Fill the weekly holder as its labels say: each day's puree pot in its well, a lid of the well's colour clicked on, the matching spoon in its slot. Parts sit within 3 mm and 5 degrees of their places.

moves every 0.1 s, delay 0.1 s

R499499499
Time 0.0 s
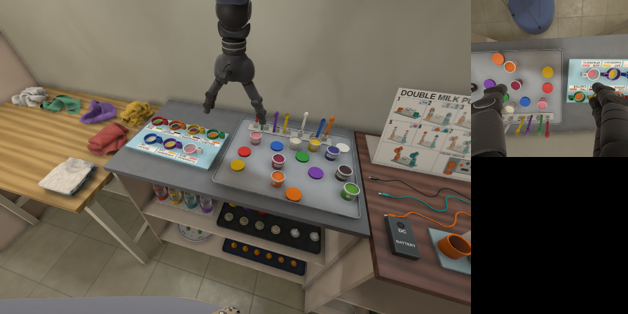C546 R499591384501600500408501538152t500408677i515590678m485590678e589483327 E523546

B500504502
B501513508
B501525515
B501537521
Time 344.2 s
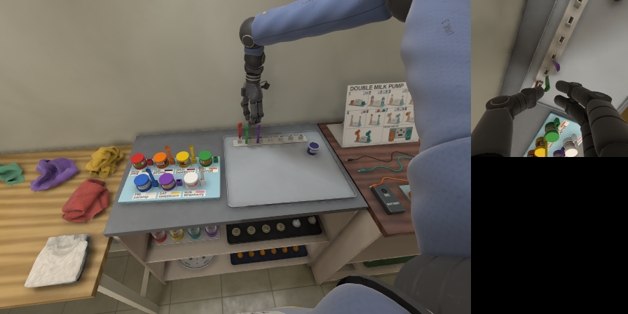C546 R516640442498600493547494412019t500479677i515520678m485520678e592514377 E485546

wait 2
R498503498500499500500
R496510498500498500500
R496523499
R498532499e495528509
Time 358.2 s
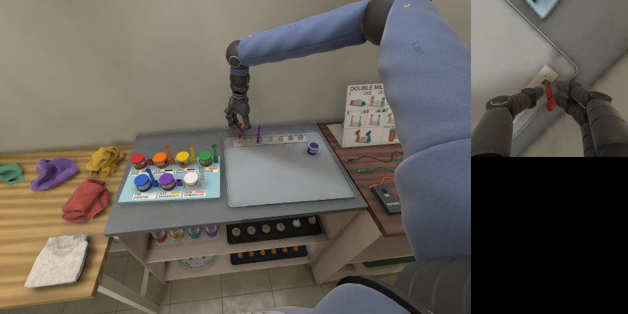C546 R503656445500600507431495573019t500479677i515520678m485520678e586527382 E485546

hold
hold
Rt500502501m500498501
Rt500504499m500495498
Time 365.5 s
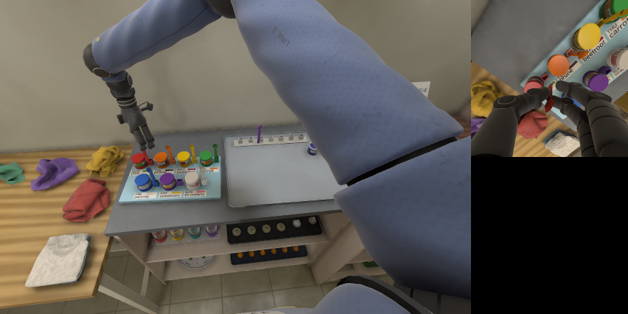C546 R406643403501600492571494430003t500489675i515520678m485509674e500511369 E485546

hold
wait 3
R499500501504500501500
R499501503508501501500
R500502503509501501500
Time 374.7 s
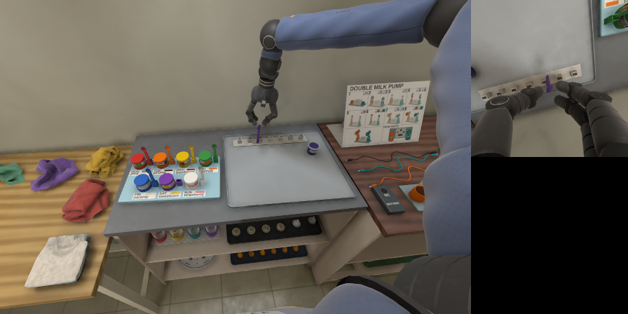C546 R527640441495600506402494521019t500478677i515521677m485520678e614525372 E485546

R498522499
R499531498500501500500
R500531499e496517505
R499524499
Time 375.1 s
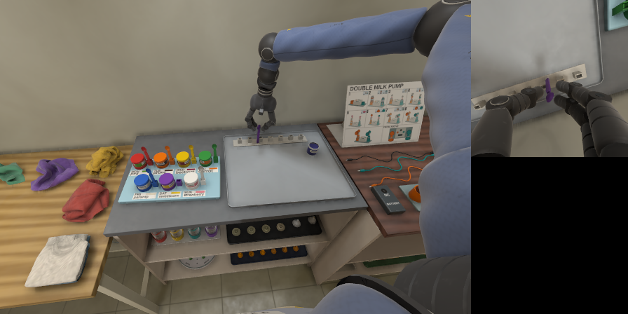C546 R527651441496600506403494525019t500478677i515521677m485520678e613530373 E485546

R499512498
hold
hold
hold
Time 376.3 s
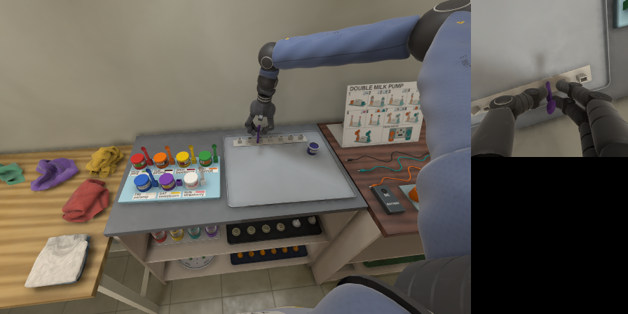C546 R527657441495600507403494525008t500486675i515521677m485512675e613534374 E485546

Rt500504499m500497499
Rt500504499m500497499
Rt500504499m500496499
hold
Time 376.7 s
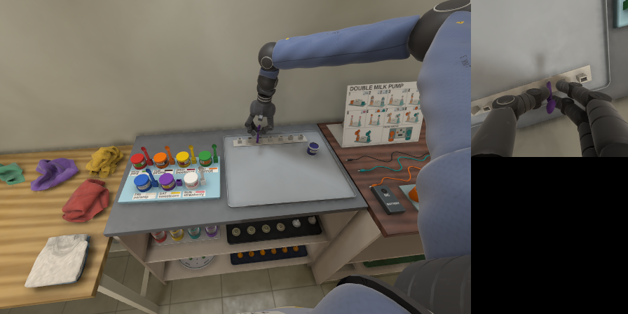C546 R527657441495600507403494525003t500489675i515521677m485510675e613534374 E485546

R499497499
R499489499m500496498
R499479498500499500500
R499469498500495500500
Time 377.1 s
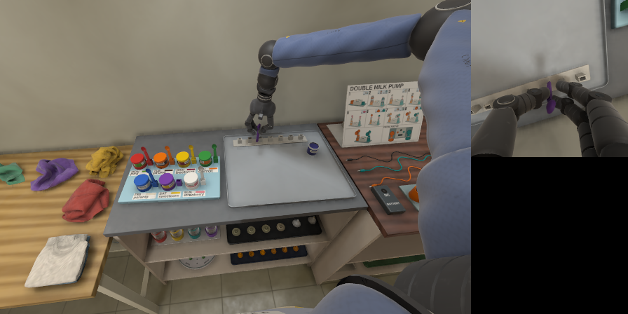C546 R527653441495600507403494524003t500490675i515521677m485510674e613532373 E485546

R498464497500490499500e501482496
R495464495500485499500e498480497
R491467493500482500500e496482498
R487471490500481500500
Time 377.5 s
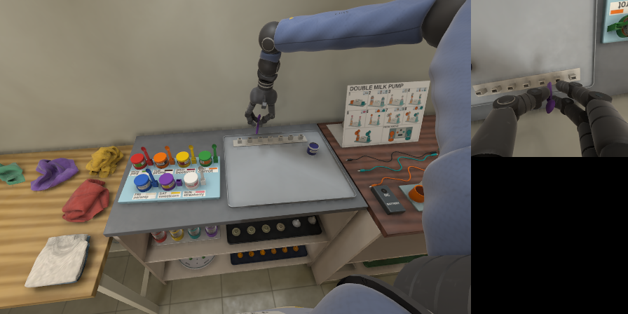C546 R525640440495600506400494507003t500490675i515521677m485510674e614525372 E485546

R485474488500481500500
R482477486500482500500
R479480483500482499500
R477483482500481499500
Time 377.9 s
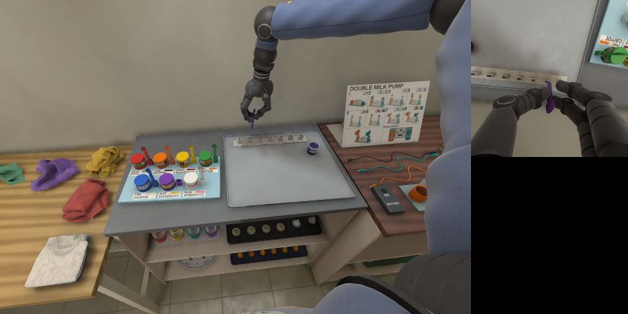C546 R519630434493600505402494479003t500490675i515521677m485510674e612518371 E485546

R476485482499481500500e488489502
R476488481499481500500e488490502
R475489480500481500500e487492503
R475492479500481500500e486494504
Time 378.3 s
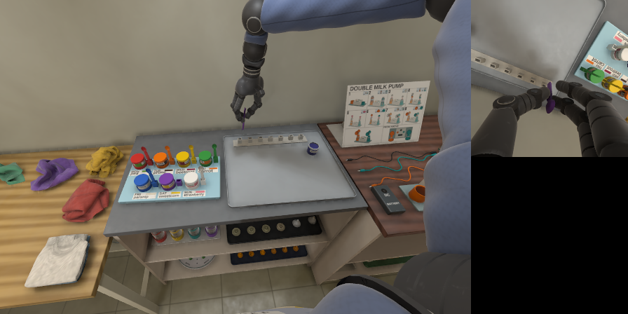C546 R509624427492600502412494452003t500490675i515521677m485510674e607512372 E485546

R474493479500481500500e485494504
R474495480500482500500e484494504
R474495480499482500500
R474496480499481500500
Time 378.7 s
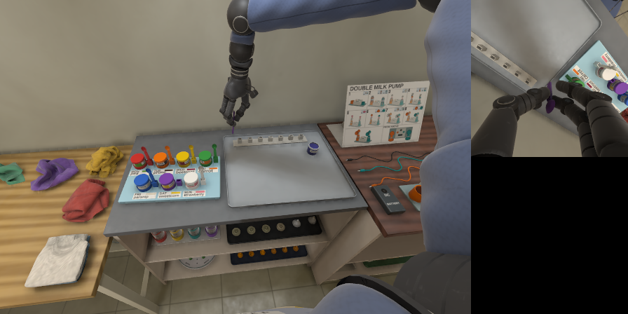C546 R498622418492600500429495430003t500490675i515521677m485510674e601509373 E485546

R474497479500481501500
R474498479500481501500
R474498479500481500500
R473498479500481500500e477494504
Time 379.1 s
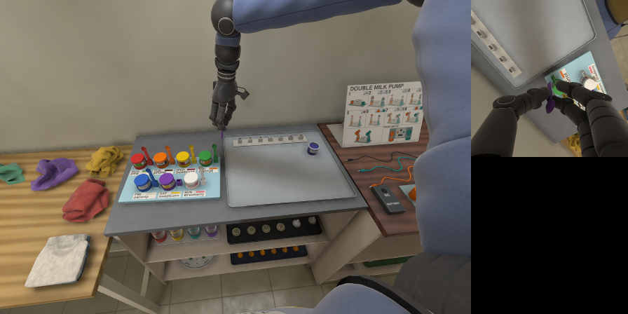C546 R487621410492600498453494412003t500490675i515521677m485510674e593507375 E485546

R474499479500481500500
R474499479500482500500
R474500479500482500500
R474501480500481500500
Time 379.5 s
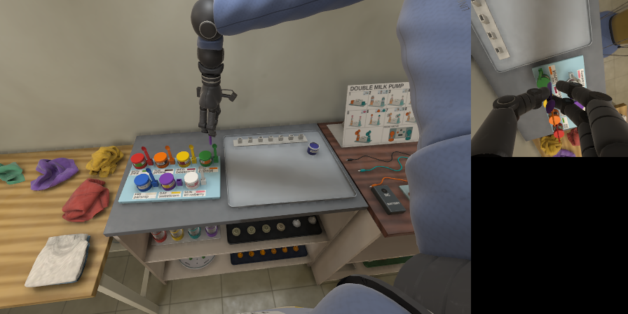C546 R476621401494600496479494402003t500490675i515521677m485510674e583503376 E485546

R474502480499481501500e476496503
R475502479499482501500e476495502
R474503479500481500500e474498503
R474505479500481500500
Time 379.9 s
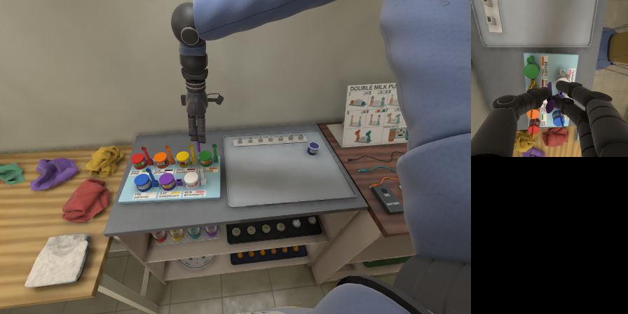C546 R466623392495600493507494400003t500490675i515521677m485510674e573501377 E485546

R474506480500481500500
R475508480500481501500
R476510480500481501500
R477512481500481500500
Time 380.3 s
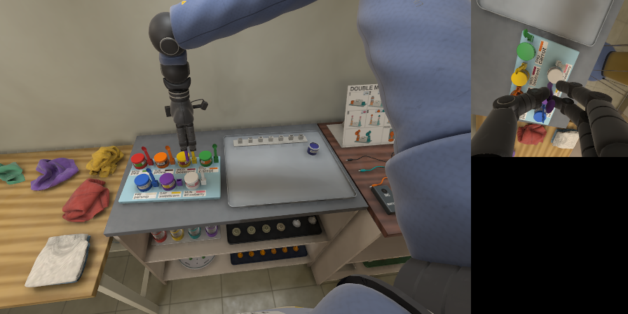C546 R455626384497600492536494407003t500490675i515521677m485510674e561501378 E485546

R478515482500482500500
R481520485501482500500e473506502
R484523487501482500500e474508502
R489522491500485500500e481511503
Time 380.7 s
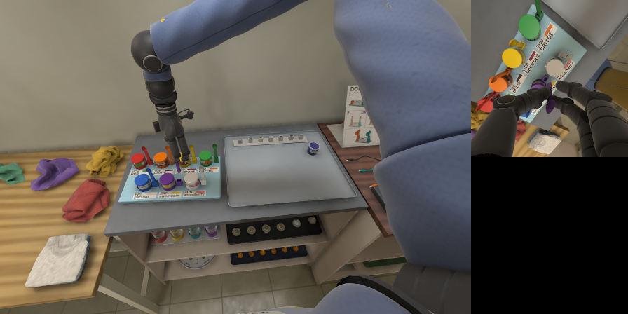C546 R446636377500600492563494423003t500490675i515521677m485510674e545503379 E485546

R493521494500488501500e487512503
R496515496500493501500
R499510497
hold
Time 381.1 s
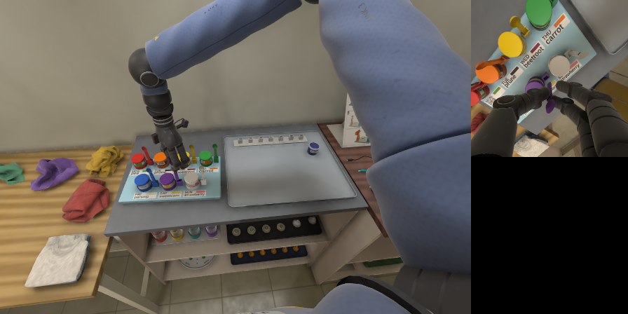C546 R444643375500600491572494430003t500490675i515521677m485510674e541506379 E485546

hold
hold
R499499499
hold
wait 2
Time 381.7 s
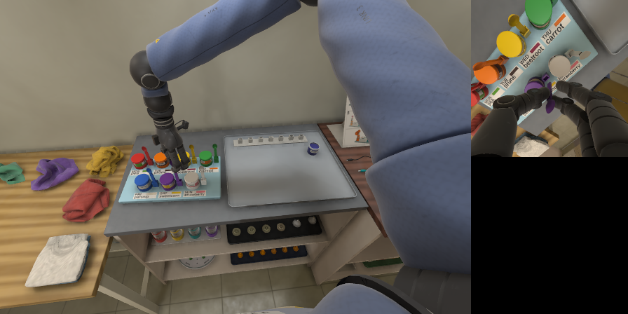C546 R444644376500600491571494430003t500490675i515521677m485510674e541507380 E485546

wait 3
R499502502504500501500
R499505505507501501500
R500506503506501501500
R499505500
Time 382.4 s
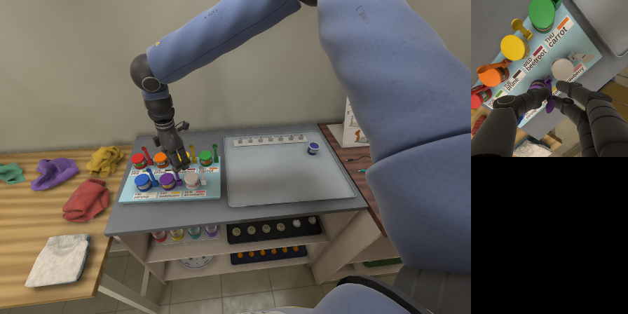C546 R444645377499600497571499429003t500490675i515521677m485510674e541507380 E485546

R499505499
R499506499
R500509498500503500500
R500511498500506500500
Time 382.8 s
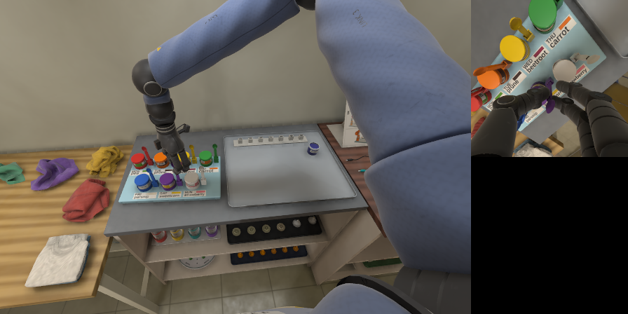C546 R444648378499600499570500429003t500490675i515521677m485510674e541509380 E485546

R500511498500509500500
R500510498500510500500
R499508499500509500500
R499505498500506500500
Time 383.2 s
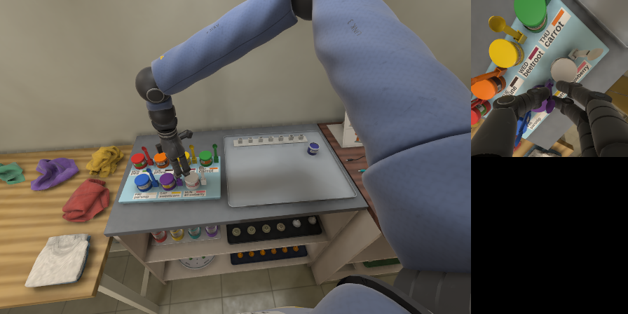C546 R445654377498600499560500420003t500490675i515521677m485510674e541514382 E485546

hold
hold
hold
Rt500502499m500498499
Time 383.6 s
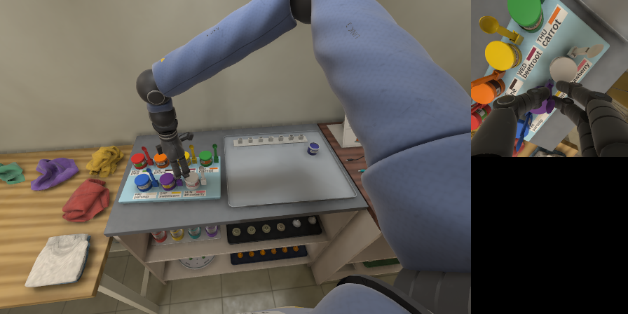C546 R444655377498600499558500418003t500490675i515521677m485509674e541516382 E485546

Rt500501500m500499500
Rt500499500i500501500m500501500
Rt500498500i500503500m500502500
Rt500496500i500504500m500503500
Ri500501500
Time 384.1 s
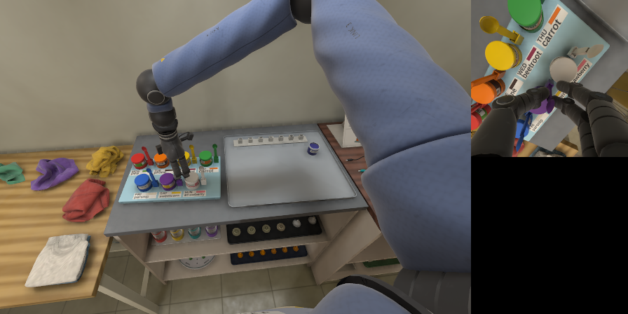C546 R444655377498600499558500418006t500488675i515522678m485511675e541516382 E485546

Rt500495500i500498500m500503500
Rt500494501i500496500m500504502
Rt500494501i500497500m500505502
Rm500505502
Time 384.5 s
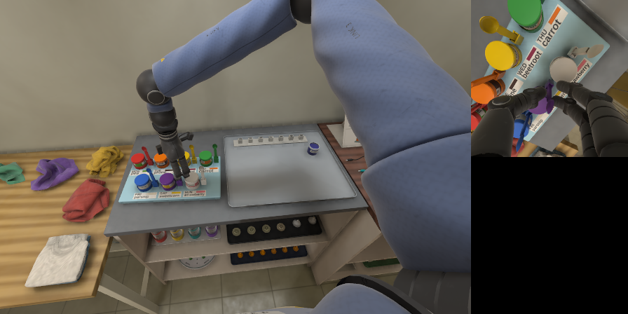C546 R444655377498600499558500418014t500482675i515521678m485515676e541516382 E485546

R499497499t500493501i500504501m500508502
R499489499t500486501i500513501m500515502
R500479499t500485500i500515500m500516501e503486496
R500468498t500489500i500511500
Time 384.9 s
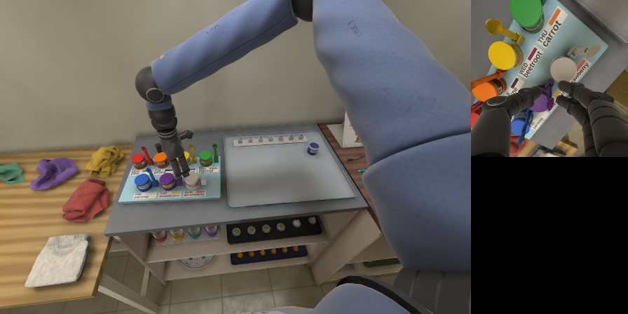C546 R444652377498600499558500418034t500471677i515528678m485527678e541515382 E485546

R499459500
R499454507
R499454515e507474491
R499465521
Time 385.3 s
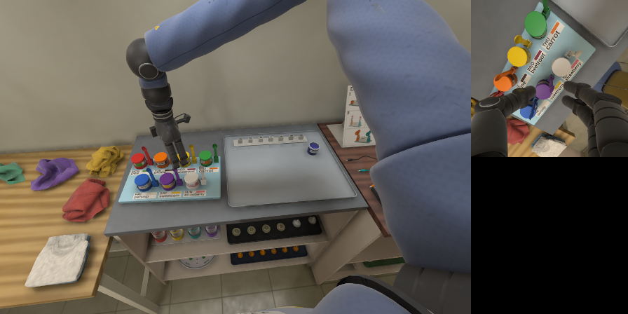C546 R444634380498600499558500418049t500463676i515535678m485535678e544504379 E485546

R498476523
R497483524
R497484524
R498485526
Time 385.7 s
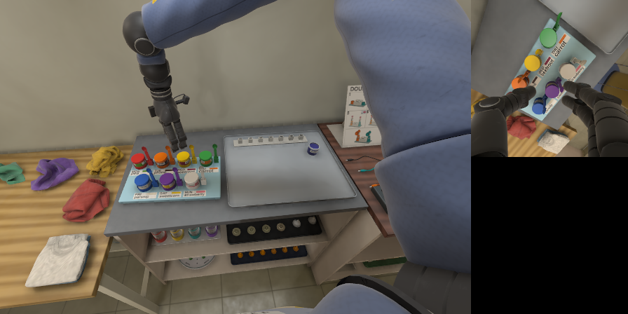C546 R444624390498600498558500418049t500463676i515535678m485535678e546497376 E485546

R499487525
R499492516
hold
hold
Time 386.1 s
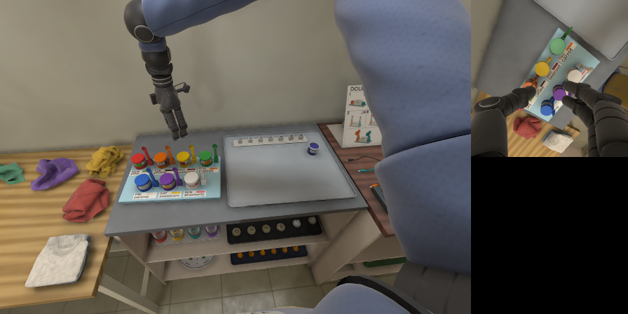C546 R443620399498600498558499418049t500463676i515535678m485535678e545496376 E485546

hold
hold
hold
hold
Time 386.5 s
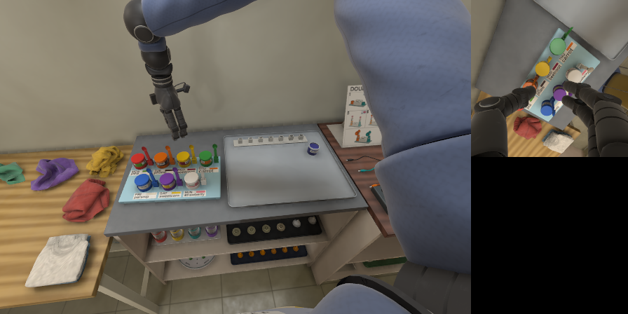C546 R443620399498600499558500418049t500463676i515535678m485535678e545496376 E485546

hold
hold
hold
hold
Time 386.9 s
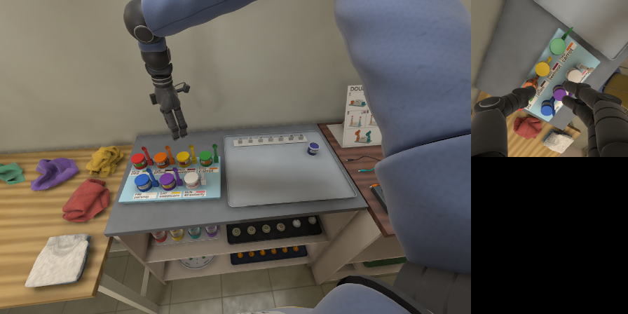C546 R443620399498600499558500418049t500463676i515535678m485535678e545496376 E485546

hold
hold
hold
hold
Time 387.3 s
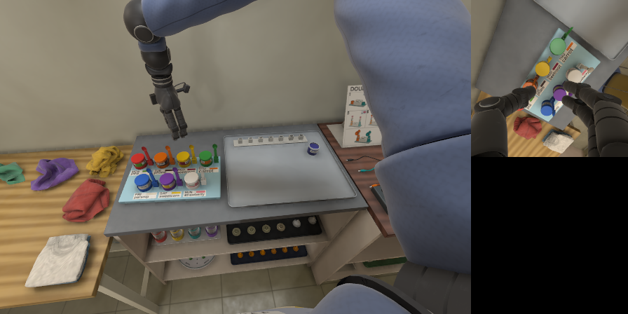C546 R443620399498600499558500418049t500463676i515535678m485535678e545496376 E485546

done
